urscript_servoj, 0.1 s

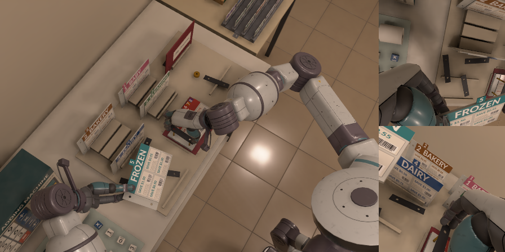R joints 116 33 -69 119 54 -96 68, 703 10 93, 0 0 -100, 99 15 0, 84, tips 21 9 153, 30 111 155, 6 115 154. L joints 117 59 -60 85 126 -111 90, 679 307 213, -57 -79 -23, -23 -12 97, 0, tips 22 -48 153, 30 -68 154, 6 -68 154. Torso joints 282. Base. Camera 413 494 1386, 20 -37 -91, -76 -64 9
servoj([2.0289, 0.5717, -1.1995, 2.0694, 0.9506, -1.6765, 1.1883]) # right
rq_move(76) # right
set_thumb([0.021, 0.009, 0.153]) # right
set_index([0.030, 0.111, 0.155]) # right
set_middle([0.006, 0.115, 0.154]) # right
servoj([2.0451, 1.0357, -1.0459, 1.4789, 2.2007, -1.9329, 1.5633]) # left
rq_move(255) # left
set_thumb([0.022, -0.048, 0.153]) # left
set_index([0.030, -0.068, 0.154]) # left
set_middle([0.006, -0.068, 0.154]) # left
set_torso([0.282])
set_base([0.000, 0.000, 0.0000])

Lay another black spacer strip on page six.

servoj([2.0229, 0.5800, -1.1937, 2.0707, 0.9661, -1.6531, 1.1505]) # right
rq_move(108) # right
set_thumb([0.022, 0.017, 0.153]) # right
set_index([0.030, 0.107, 0.155]) # right
set_middle([0.006, 0.111, 0.154]) # right
set_thumb([0.022, -0.059, 0.150]) # left
set_index([0.029, -0.061, 0.152]) # left
set_middle([0.006, -0.065, 0.153]) # left
set_base([0.000, 0.000, -0.0001])
